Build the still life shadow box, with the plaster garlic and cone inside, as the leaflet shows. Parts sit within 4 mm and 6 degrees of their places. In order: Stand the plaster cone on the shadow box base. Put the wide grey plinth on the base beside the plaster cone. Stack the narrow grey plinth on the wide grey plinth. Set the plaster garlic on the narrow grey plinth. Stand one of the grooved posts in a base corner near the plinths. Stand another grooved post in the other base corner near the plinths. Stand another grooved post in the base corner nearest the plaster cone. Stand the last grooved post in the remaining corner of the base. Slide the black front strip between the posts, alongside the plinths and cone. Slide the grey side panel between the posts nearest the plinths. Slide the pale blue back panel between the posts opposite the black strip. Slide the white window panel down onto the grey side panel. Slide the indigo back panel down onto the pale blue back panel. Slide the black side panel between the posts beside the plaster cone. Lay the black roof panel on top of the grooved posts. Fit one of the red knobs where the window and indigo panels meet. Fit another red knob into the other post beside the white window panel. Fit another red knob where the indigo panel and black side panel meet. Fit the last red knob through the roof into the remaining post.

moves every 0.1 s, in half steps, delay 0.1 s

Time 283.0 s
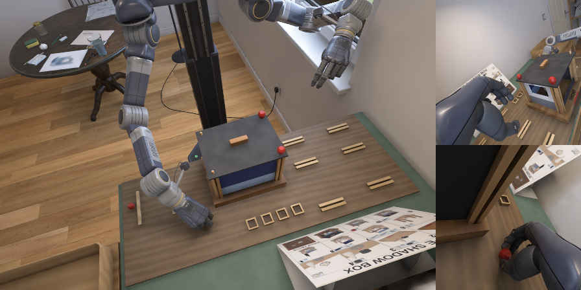C553 R462707320500600500587500451016t515532624i524564625m505561624r490540561l479540555e402656399 L565638407466591476531535588038t515480624i524427625m506426626r490460566l478461560e582641506

R499434504500510500500i498492498r500500497l500500498
R501418504500516500500e480484491
R501408504500518500500r500501498l500501498
R502404507500520500500
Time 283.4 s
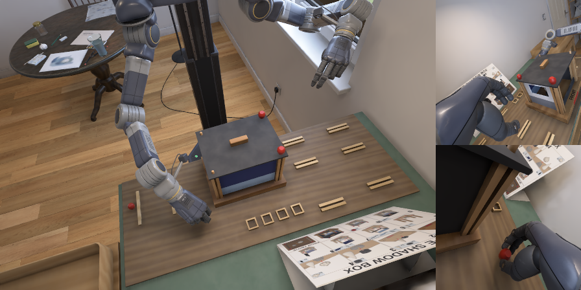C553 R462694320500600500583500445016t514532624i524564625m506561624r491540558l479540553e399654398 L565639407466591476531535588038t515480624i524427625m506426626r490460566l478461560e582642506

R503400509500522500500
R506402514500520500500i499491497r499501499l500501499
R511402518500520500500e497464476
R516404522502520501500e501458471
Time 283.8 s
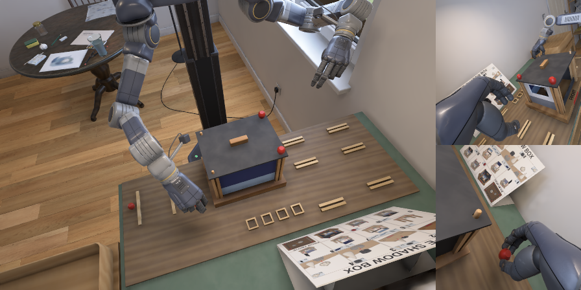C553 R463673322501600500574499433016t515532624i524564625m506562624r490541557l478541552e397649395 L565638407466591476531535588038t515480624i524427625m506426626r490460566l478461560e582642506

R523412533502520501500r500501499
R532420544500522500500
R541436555500520500500
R547460563500518500500
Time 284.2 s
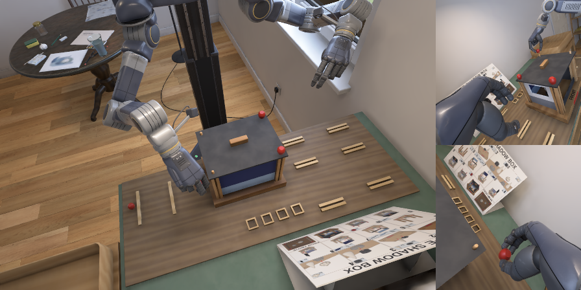C553 R468653328500600500562500421016t514532624i524563625m506562624r490542556l478542551e398642389 L565638407466591476531535588038t515480624i524427625m506426626r490460566l478461560e582642506

R540488553502516501500
R521518532502512501500
R508528515500506500500
R501516504500502500500
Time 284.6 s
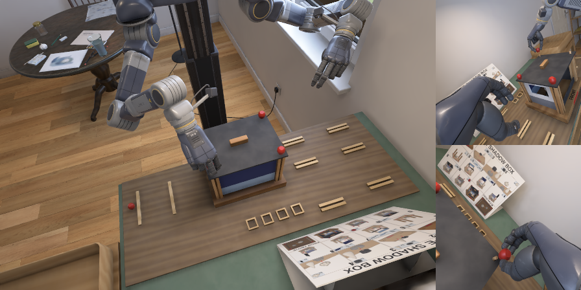C553 R476650339500600500552500415016t514532624i524563625m506562624r490542556l478542551e403642388 L565639407466591476531535588038t515480624i524427625m506426626r490460566l478461560e582642506

hold
hold
hold
R497500501
R496504501497500501500
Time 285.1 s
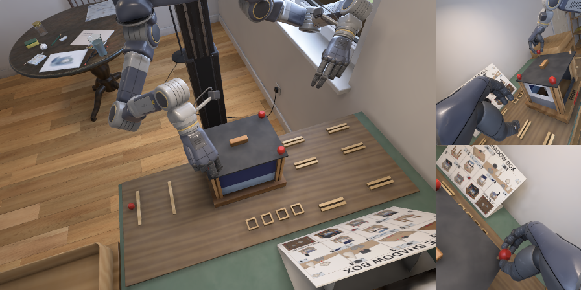C553 R477652339500600500551500414016t514532624i524563625m506562624r490542556l478542551e403643389 L565638407466591476531535588038t515480624i524427625m506426626r490460566l478461560e582642506

R495508503
R497508503
R497508501
R497508501
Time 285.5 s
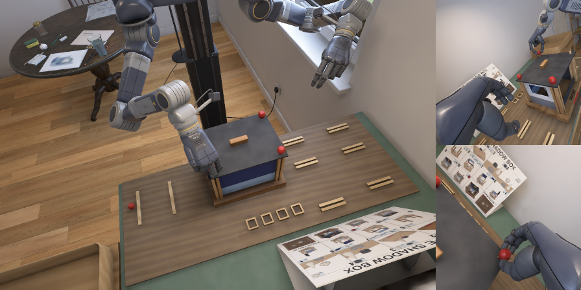C553 R477654339499600499551500414016t514532624i524563625m506562624r490542556l478542551e403644389 L565638407466591476531535588038t515480624i524427625m506426626r490460566l478461560e582642506

R497508501
R497508501
R497508501e493500502
R497506503
